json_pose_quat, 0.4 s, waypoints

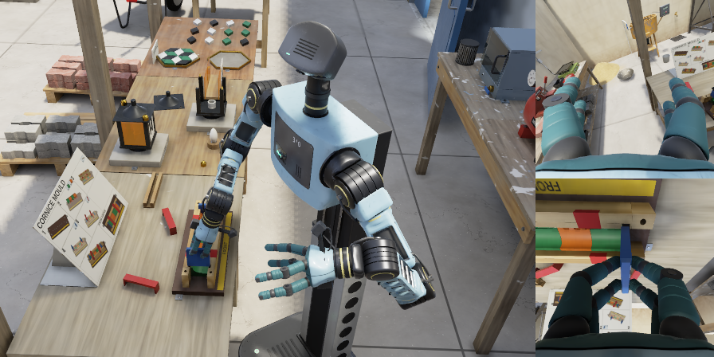R 353 -139 150, 30 -16 -94, 47 88 0, 6, tips 19 -10 131, 19 12 131, -19 12 131, -19 -11 131. L 387 368 579, 82 -52 -24, -57 -75 -33, 112, tips 19 66 131, 19 -66 131, -19 -66 131, -19 66 131. Base. Camera 748 982 1368, -39 -68 -62, -88 47 3
{"right": {"position": [0.353, -0.139, 0.150], "rotation": [0.166, 0.238, 0.956, -0.043], "gripper": 0.006, "thumb": [0.019, -0.010, 0.131], "index": [0.019, 0.012, 0.131], "middle": [-0.019, 0.012, 0.131], "ring": [-0.019, -0.011, 0.131]}, "left": {"position": [0.387, 0.368, 0.579], "rotation": [0.066, 0.706, -0.345, 0.615], "gripper": 0.112, "thumb": [0.019, 0.066, 0.131], "index": [0.019, -0.066, 0.131], "middle": [-0.019, -0.066, 0.131], "ring": [-0.019, 0.066, 0.131]}, "base": [0.000, 0.000, 0.000]}

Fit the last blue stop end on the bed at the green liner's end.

{"right": {"position": [0.352, -0.139, 0.125], "rotation": [0.166, 0.236, 0.957, -0.042], "gripper": 0.000, "thumb": [0.019, 0.003, 0.125], "index": [0.019, -0.007, 0.121], "middle": [-0.019, -0.007, 0.122], "ring": [-0.019, 0.008, 0.121]}, "left": {"position": [0.387, 0.367, 0.579], "rotation": [0.065, 0.706, -0.345, 0.615]}}
